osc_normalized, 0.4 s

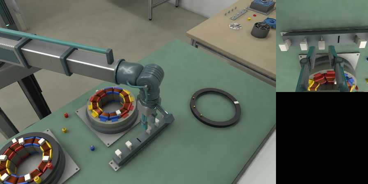R 750 327 105, 0 -1 -100, 0 -100 1, 29. Base. Camera 1066 -15 767, -51 47 -73, 69 73 -1

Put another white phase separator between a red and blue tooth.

[0.001, -0.001, -0.037, 0.000, 0.000, 0.000, 0.40, 0.000, 0.000, 0.000]
